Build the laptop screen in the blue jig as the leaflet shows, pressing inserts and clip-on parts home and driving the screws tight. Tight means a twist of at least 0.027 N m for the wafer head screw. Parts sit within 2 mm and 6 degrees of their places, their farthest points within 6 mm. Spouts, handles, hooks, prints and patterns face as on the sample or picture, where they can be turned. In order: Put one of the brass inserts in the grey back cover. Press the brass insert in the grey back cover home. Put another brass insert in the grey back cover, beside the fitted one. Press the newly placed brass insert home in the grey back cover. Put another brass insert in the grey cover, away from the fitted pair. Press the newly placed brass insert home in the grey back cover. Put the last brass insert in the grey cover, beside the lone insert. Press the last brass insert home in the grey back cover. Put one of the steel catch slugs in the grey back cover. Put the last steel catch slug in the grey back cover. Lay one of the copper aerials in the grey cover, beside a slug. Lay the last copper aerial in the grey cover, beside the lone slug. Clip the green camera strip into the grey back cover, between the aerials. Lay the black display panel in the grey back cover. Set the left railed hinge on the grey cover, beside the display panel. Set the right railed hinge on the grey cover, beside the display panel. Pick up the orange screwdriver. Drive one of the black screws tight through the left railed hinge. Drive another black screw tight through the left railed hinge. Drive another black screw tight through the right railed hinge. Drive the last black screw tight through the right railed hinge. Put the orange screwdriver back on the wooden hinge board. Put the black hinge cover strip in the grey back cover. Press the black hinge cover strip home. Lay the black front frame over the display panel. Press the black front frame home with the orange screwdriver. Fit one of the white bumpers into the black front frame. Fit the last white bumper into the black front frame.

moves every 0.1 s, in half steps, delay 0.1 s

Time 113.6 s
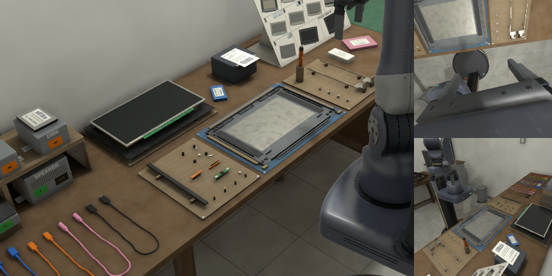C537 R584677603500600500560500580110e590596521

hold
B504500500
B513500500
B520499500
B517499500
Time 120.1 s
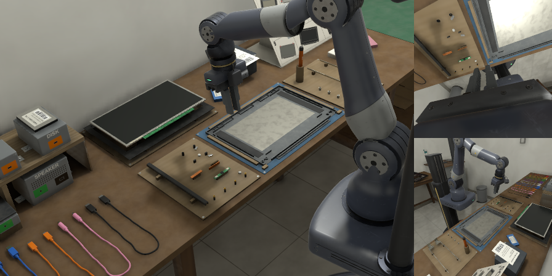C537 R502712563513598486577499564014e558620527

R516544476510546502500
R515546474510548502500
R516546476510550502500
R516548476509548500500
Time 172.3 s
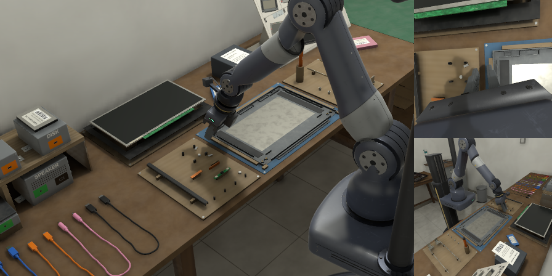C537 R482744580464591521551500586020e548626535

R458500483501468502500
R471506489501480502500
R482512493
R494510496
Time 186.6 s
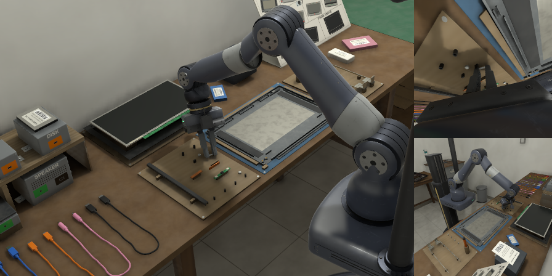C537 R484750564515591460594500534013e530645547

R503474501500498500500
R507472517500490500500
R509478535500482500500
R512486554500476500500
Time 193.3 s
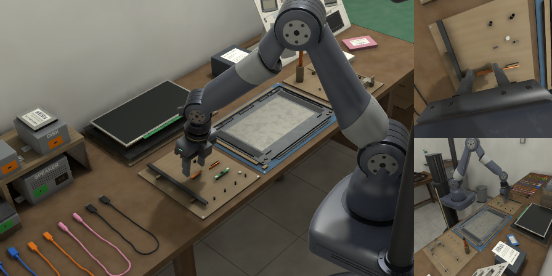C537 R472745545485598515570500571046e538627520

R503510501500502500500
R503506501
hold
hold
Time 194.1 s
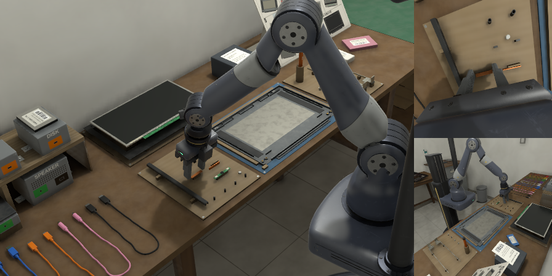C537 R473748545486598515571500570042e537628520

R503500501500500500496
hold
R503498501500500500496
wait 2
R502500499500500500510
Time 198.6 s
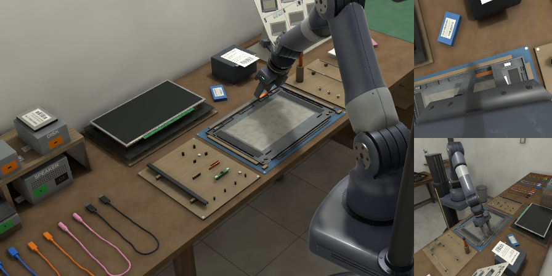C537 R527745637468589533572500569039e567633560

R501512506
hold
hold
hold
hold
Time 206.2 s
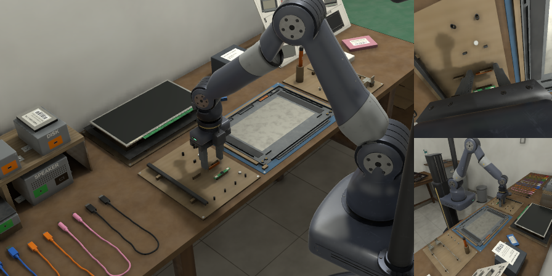C537 R485749555499600502573500568047e539629529

hold
hold
R502498499500500500496
hold
R501500502500500500496
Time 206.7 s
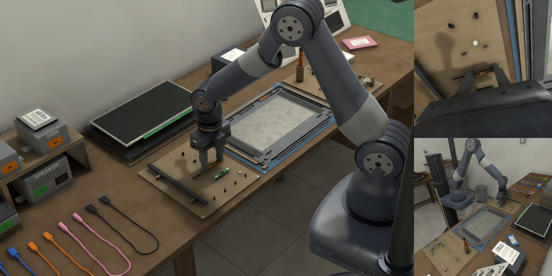C537 R485750555499600502574500568047e539630529

R501500502500500500496
hold
R502498499498500501496
hold
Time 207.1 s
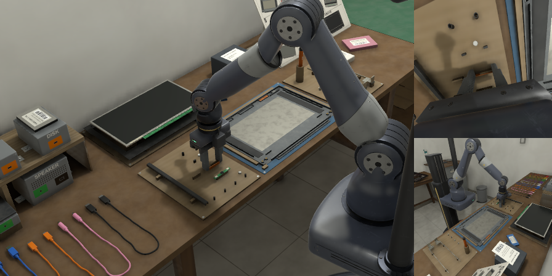C537 R485750555499600502574500568040e538630529

R502498499500500500496
hold
hold
hold
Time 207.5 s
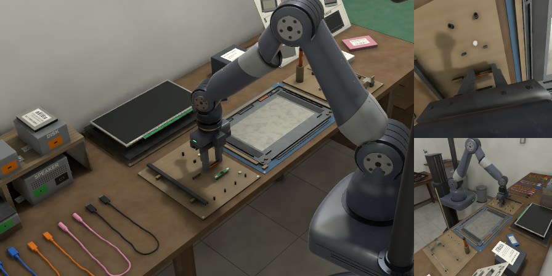C537 R485750555499600501573500568039e538630529

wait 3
R502484499
R503468501501500502500
R508468518508500508500
R514478542514498513505
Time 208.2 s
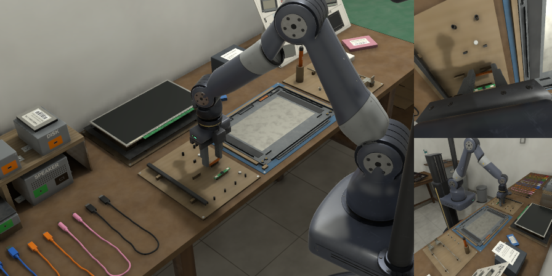C537 R485746555498600502573500568039e540628528

R520490567522498521500
R527496587529500527500
R531500602536500532500
R532500604536500532500
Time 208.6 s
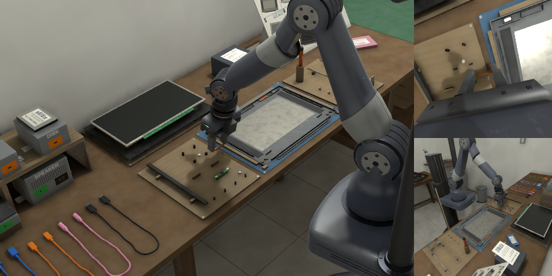C537 R490744571481596520573500568039e548625529

R528498584529500527500
R520498561522500521500
R517498554520500515500
R514498542516500513500
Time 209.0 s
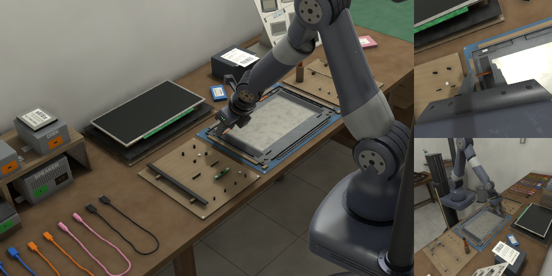C537 R495745588463585538573501569039e552624535

R508498523
R503498507503500503500
hold
hold
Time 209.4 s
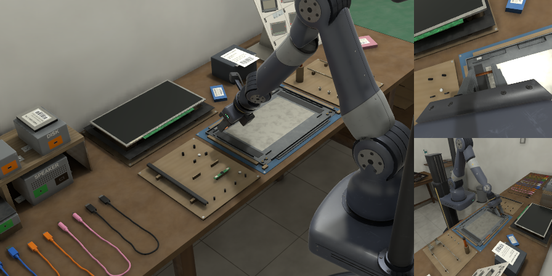C537 R496744592459581542572501569039e553625537

R501500502
R502500510
R506502519499502498500
R509502531497504497500
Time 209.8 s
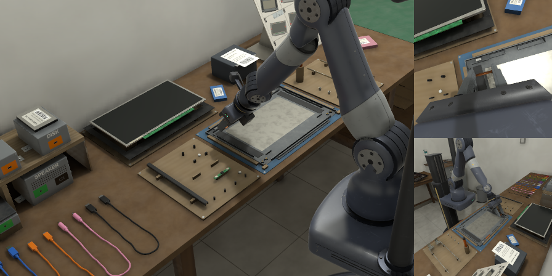C537 R496745594460581542572500569039e553625538

R513504545494504496500
R513508549494502496500
R509518540496502495500
R506520524
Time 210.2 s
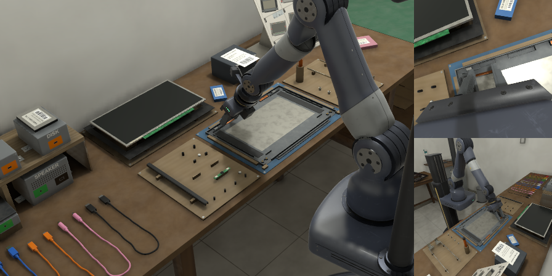C537 R498746603463584541574500567039e553627542

R504516509
R503508501500500500510
R502504499500500500507
hold
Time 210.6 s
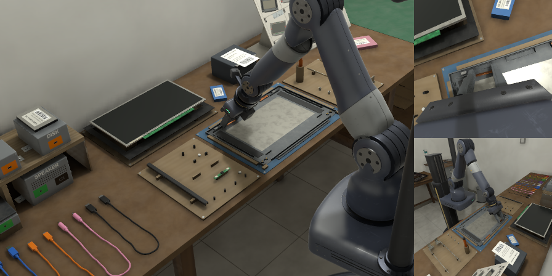C537 R499750605465584541575499566043e551630546

hold
hold
hold
hold
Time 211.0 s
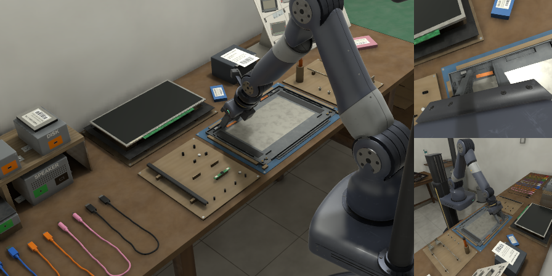C537 R499750605465584541575499566046e551630546

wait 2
R502494499497500497500
R500488500491500493500
R500490500484500487500
R500494500479500481500
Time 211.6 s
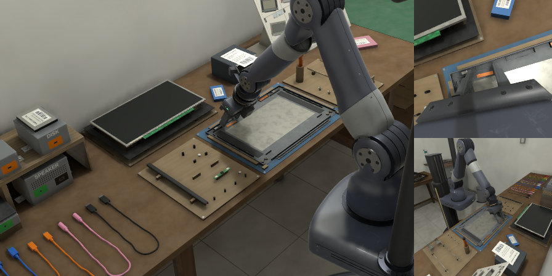C537 R498748605468587537575500566046e551629545

R500498500474500476500
R500498500473500479500
R502498499479500483500
R502498499486500487500
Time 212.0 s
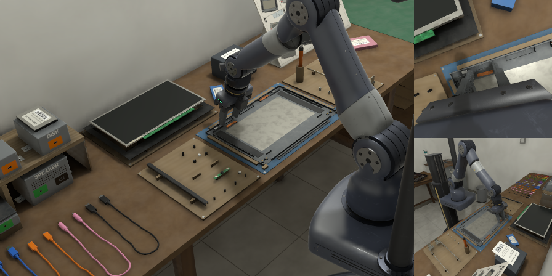C537 R498748605483596520575500566046e549632548

hold
R502498499497500499500
hold
hold
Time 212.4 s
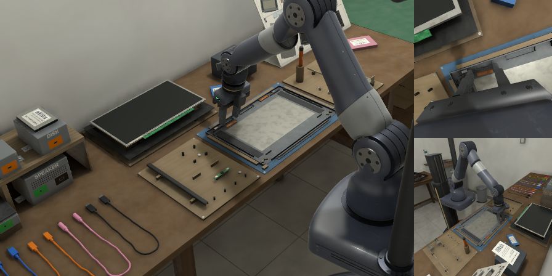C537 R498748605487598515575500566046e548633549

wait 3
R503500497493500494500
R506500493486500487500
R509502492479502483500
R510504489476502480500
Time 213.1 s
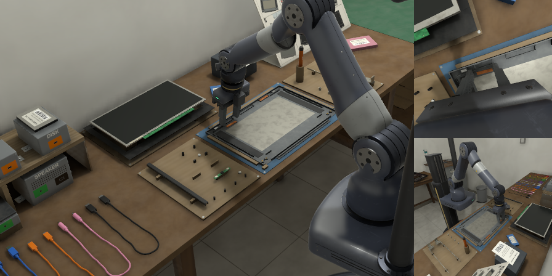C537 R499748604492599510575500566046e547635550

R512502488473500477500
R512502488473500479500
R509502492479502483500
R507500495486500487500
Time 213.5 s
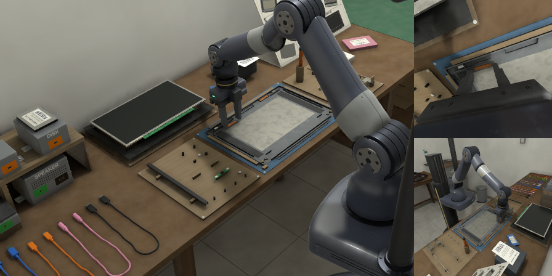C537 R501749602508599491575500566046e543641556

R505500496492500492500
hold
hold
hold
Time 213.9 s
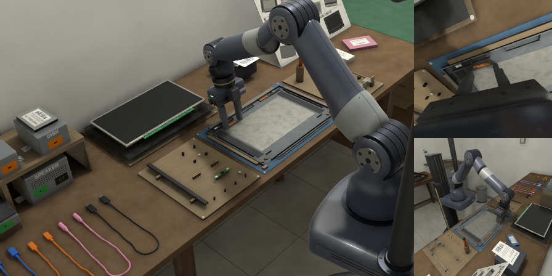C537 R502749602514598485576500565046e541645558

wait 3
R502504499
R502510499500498500496
R502510499
R502502499500500500496
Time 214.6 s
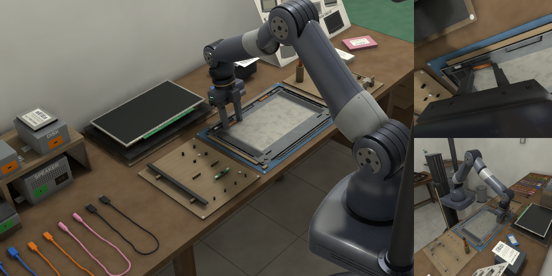C537 R502751602514598485575500566042e541645558

R502498499500500500496
R502498499500500500496
hold
R502498499501500502496
hold
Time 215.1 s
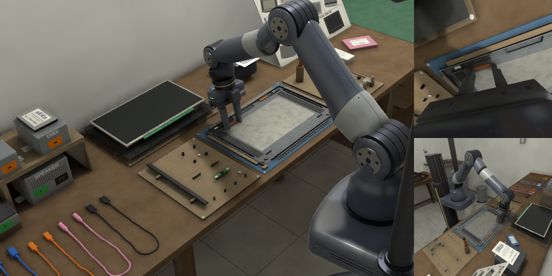C537 R502751601514598485575499566039e540645558

R500500500500500500500
R500500500
hold
R502498499
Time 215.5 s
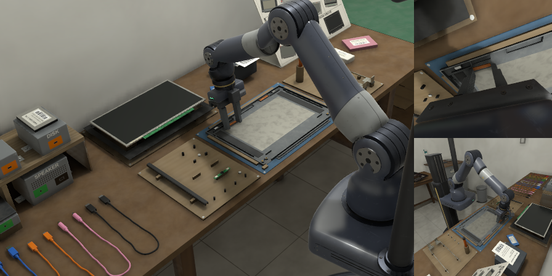C537 R502751602514598485575500566039e540645558

R500488500
R499480503497500499500
R496484506490498491500
R494494511482496484500
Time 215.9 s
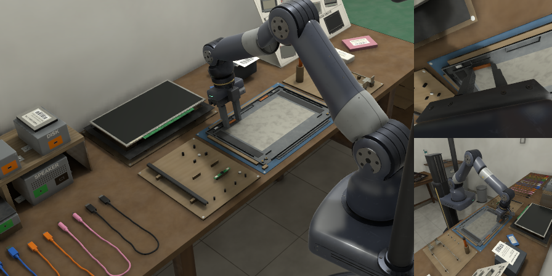C537 R502749602514598484575500566039e541645558

R493498514479494481500
R493498514479494481500
R494498511482496484500
R496498506489498490500
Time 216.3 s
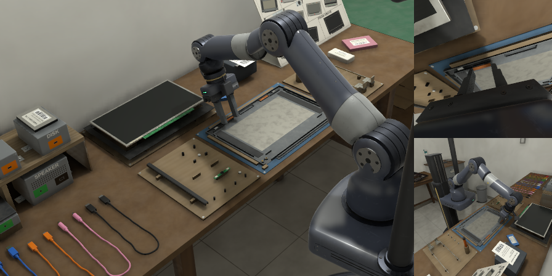C537 R500748605528592471573500569039e535658565

R499498503496500495500
hold
hold
hold
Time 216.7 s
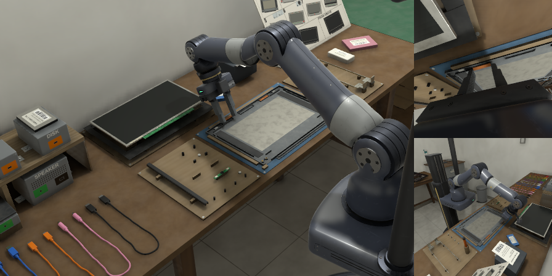C537 R499748606533588467572500569039e532664567

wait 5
R501502497
R503506497
R504506498
R502504499
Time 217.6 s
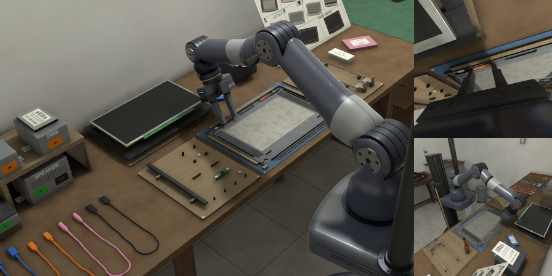C537 R499749606533588467572500569039e532664567

hold
hold
hold
R502500499500500500510
R500500500500498500505
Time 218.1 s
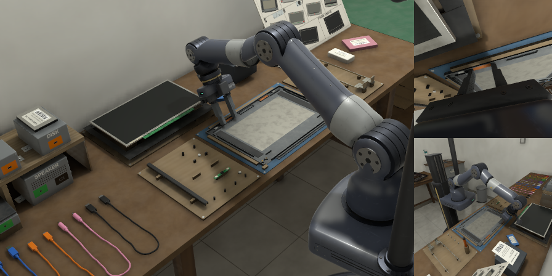C537 R499749606533588467572500569039e532664567

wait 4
R502498499
hold
hold
hold
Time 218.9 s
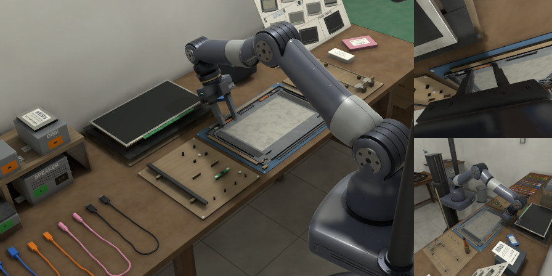C537 R499749606533588467572500570044e532665567

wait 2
R501486493
R499476483501500502496
R495480469508500509500
R494490455519500518496
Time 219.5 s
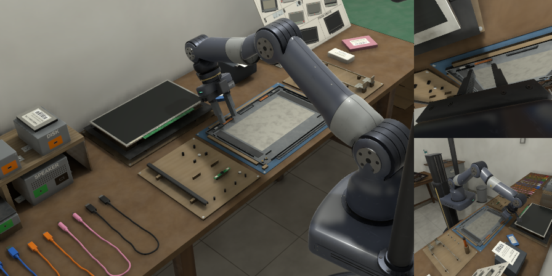C537 R498747603532589468572500570040e533662566

R492492440526500524500
R489494430526502526496
R491494428527502527500
R492494427527500527496
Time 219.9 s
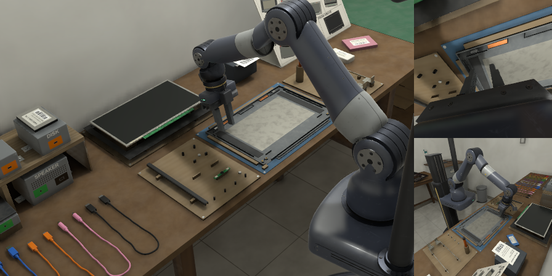C537 R496746590515598485572500569032e538643553

R492494427526500526500
R492496427526500526496
R492494427526500526500
R492494427526500526496
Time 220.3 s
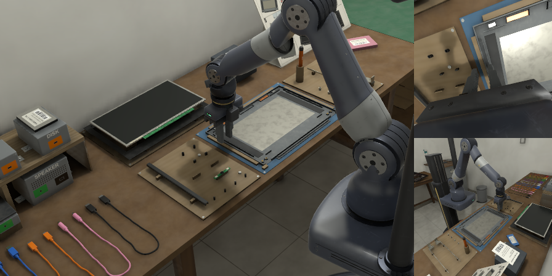C537 R495745574495600505572500569024e546628537

R491496430526500526500
R491496430526500526496
R493496438522500521500
R492496447519500518497
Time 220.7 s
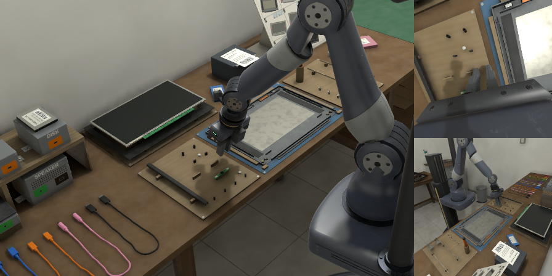C537 R493744559477594524572500570016e552621524

R494496455519502518500
R496496460518502516500
R498498466515500515500
R496498471513500516500
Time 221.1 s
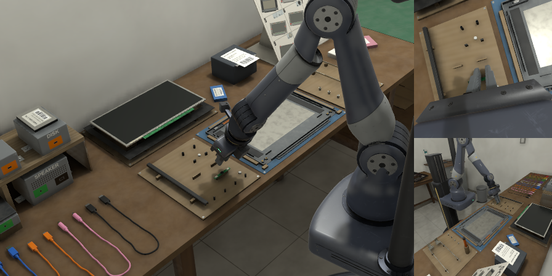C537 R492743549466587536572499569013e553619516

R496502476509500511500
R496508480
R498506490
hold
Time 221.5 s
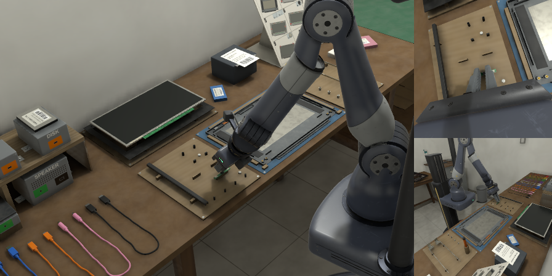C537 R491744544461582541572500570013e551620513

hold
hold
hold
R501500502
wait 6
R501508502
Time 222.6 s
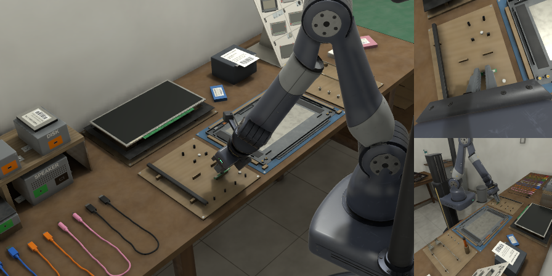C537 R491744544461582541572500569013e551620513

R501514502501498502497
R501510502
R502502499498498501497
R502500499498500501497
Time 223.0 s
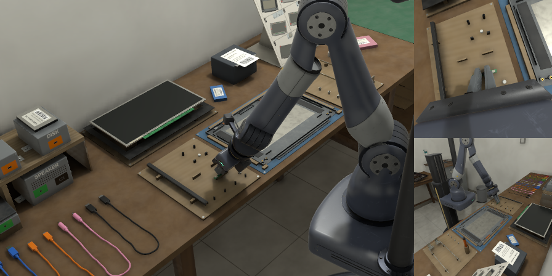C537 R491746544460582541571500570009e549621513

R503500501500500500500
hold
hold
hold
R502488506
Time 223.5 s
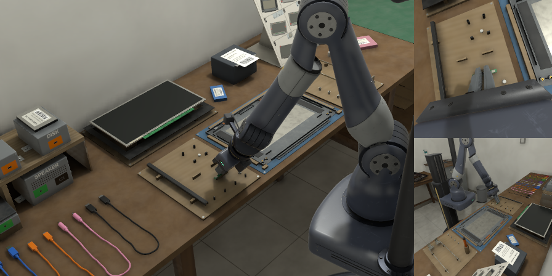C537 R491746544460582540571501570007e549621514

R505480515
R509482540496500495500
R514492563492502492500
R516498572492502491500
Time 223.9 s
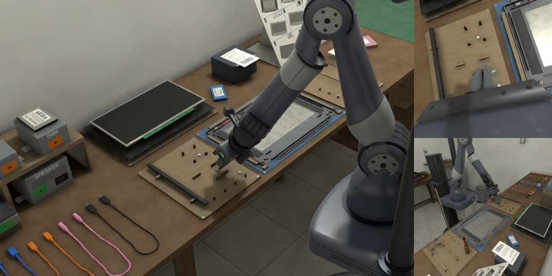C537 R492743550462584539571500570007e552620515

R516500572492500491500
R516500572492498492500
R517498575492500492500
R516498578492500491500
